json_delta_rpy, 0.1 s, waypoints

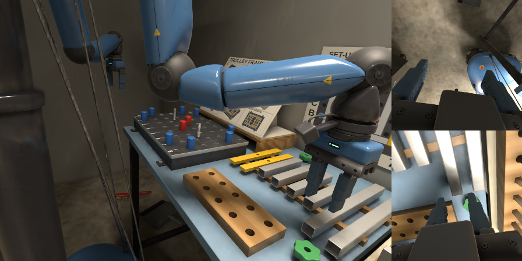R 201 -554 101, 0 0 -100, -40 -91 0, 37. L 433 462 133, 0 0 -100, 0 -100 0, 94. Base. Camera -219 -550 331, 76 55 -34, 61 -79 9

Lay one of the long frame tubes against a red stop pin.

{"right": {"position": {"x": -0.1, "y": 1.7, "z": 1.8}, "rotation": {"roll": -0.5, "pitch": 0.1, "yaw": 0.0}}, "left": {"position": {"x": -0.1, "y": 2.2, "z": -1.0}, "rotation": {"roll": -0.1, "pitch": 0.0, "yaw": 0.0}}, "base": {"forward": 2.8, "left": -12.6, "turn_left": 1.3}}
